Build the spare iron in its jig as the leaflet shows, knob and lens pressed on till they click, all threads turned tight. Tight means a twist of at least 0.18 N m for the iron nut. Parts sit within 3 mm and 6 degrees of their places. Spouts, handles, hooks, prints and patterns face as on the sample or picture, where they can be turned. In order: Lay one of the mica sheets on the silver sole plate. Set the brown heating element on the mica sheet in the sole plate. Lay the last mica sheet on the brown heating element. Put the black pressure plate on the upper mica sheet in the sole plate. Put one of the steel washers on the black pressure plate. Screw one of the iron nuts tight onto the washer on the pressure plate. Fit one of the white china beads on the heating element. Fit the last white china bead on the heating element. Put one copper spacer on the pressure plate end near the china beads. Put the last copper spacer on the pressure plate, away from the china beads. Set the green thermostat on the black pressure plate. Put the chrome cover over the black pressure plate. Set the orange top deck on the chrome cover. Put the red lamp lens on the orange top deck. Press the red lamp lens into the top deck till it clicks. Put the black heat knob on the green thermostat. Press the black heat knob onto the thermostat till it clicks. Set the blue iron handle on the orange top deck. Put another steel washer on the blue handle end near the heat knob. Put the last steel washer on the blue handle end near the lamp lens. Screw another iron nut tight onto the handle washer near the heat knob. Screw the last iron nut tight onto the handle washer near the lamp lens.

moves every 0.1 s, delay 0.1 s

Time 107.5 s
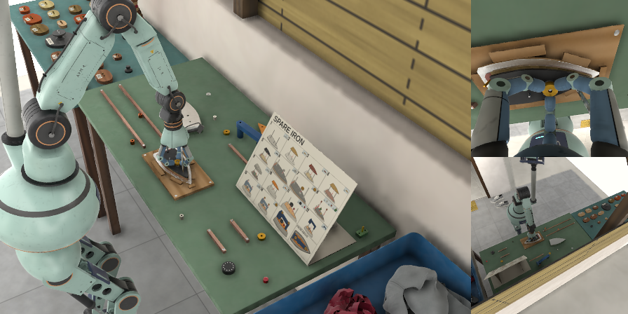C540 R453802608503600494488495401020t500484631i516508632m484510631e421660597

Rt500504497i492497495m506495496
R500500500500498500500t500502499i497499499m502498499
R500500500500494500500t500499500i501501500m499501500
R499500500500474501500t500498500i502501500m499501500
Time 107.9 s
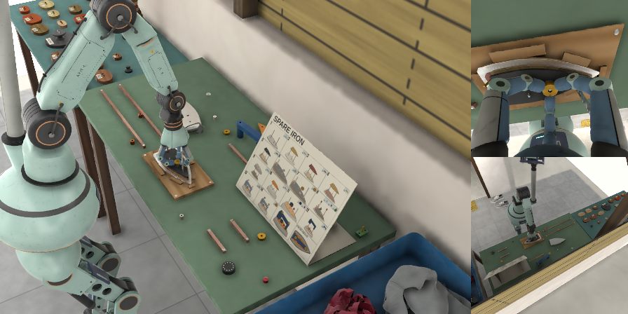C540 R453802608502600494489495401020t500483631i516508632m484510631e421660597

R499500500499453502500m499501500
R500500500498445502500
R500500500498442503500
R500500500498442503500
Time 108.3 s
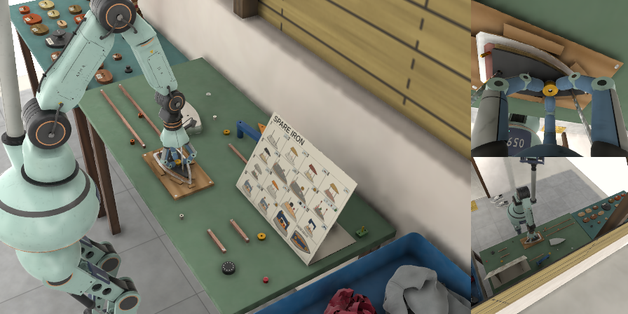C540 R452802608503600495545494411024t500481631i519509632m483511631e420660597

R501500500499447503500
R500500500499466502500
hold
hold
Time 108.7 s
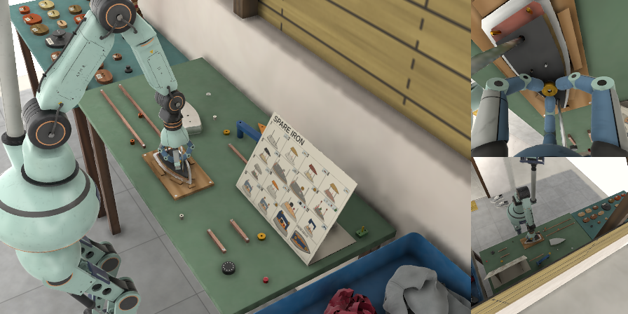C540 R453802608503600495593495463024t500481631i519509632m482511631e420660596

hold
R500501500500501500500t500501500i497501499m500499500
R500501500500506500500t500504499i493498497m505496498
R500500501501526499500t500505498i492497496m506495497
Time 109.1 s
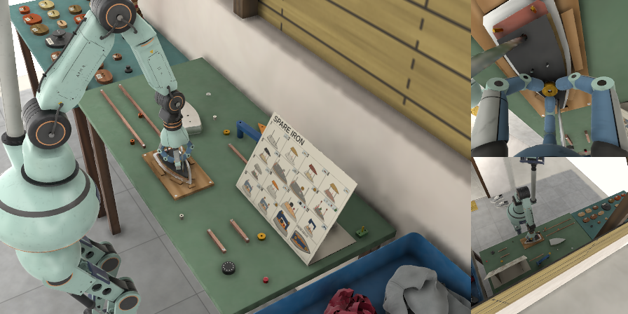C540 R452803608503600495593495463023t500482631i517509631m482511631e421660597

R500500500502546498500t500505497i493496496m507495496
R500500500502555497500t500506497i492496495m508495495
R500500500501558497500t500507496i490495494m509494494
R500500500501558497500i489495493m510493494
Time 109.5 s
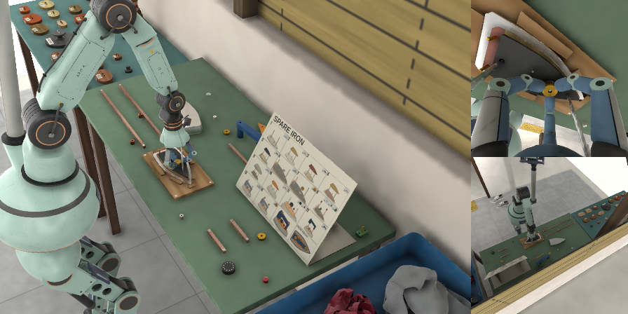C540 R453802608503600495548494413020t500484631i516508631m484510631e421660597

R500500500502553497500t500508495i487494492m511493493
R500500500502534498500t500509494i486493490m512492492
Rt500510493i484492488m513491490
Rm513491491
